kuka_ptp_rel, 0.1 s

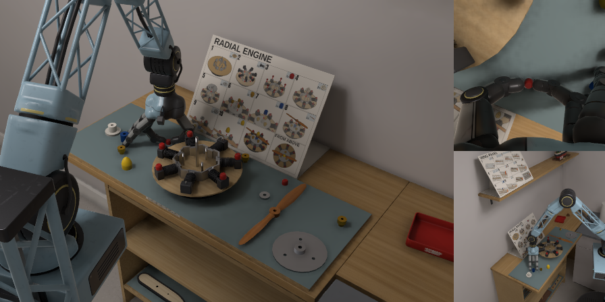R joints -1 39 0 110 -1 31 -100, 683 11 912, 0 0 -100, -21 98 0, 13, tips 0 -21 157, 30 120 161, 0 15 159, -30 121 160. Torso joints 560. Base. Camera -526 -553 1844, 77 24 -59, 31 -95 1

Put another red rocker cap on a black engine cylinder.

GRIP(0.0)
SET_index({index_x 0.0, index_y -2.0, index_z 1.7})
SET_ring({ring_x 0.0, ring_y -2.0, ring_z 1.2})
